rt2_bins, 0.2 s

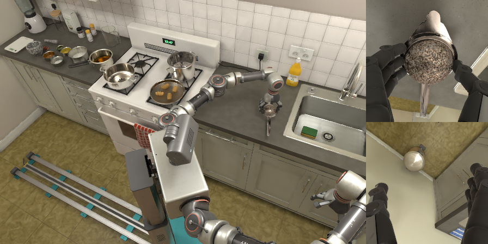R 567 -358 1190, 0 0 -100, 0 100 0, 126, tips 0 -75 145, 23 74 147, 0 74 147, -23 74 147. L 722 382 982, 0 0 -100, 88 -47 0, 76, tips 0 49 145, 23 -40 147, 0 -44 147, -23 -42 147. Base. Camera -22 -647 2301, 12 64 -76, 96 -27 -8

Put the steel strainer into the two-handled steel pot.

0 128 128 128 128 128 128 0 128 128 128 128 128 128 128 128 128 128 128 128 128 128 128 128 128 128 132 128 128 128 128 128 128 128 128 128 128 128 128 128 128 128
